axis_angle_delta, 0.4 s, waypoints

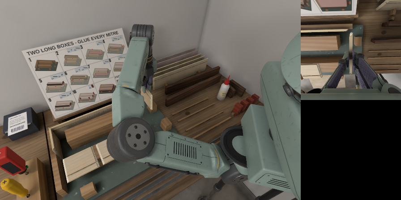R 588 -234 193, 0 -1 -100, -73 -69 1, 6. Base. Camera 414 300 693, 19 -67 -71, -96 -27 -1

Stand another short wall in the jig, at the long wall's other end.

position: -0.2 -0.2 -7.0; rotation: -0.08 0.08 0.99 1.5; gripper: 0.0
base: 0.0 0.0 0.0
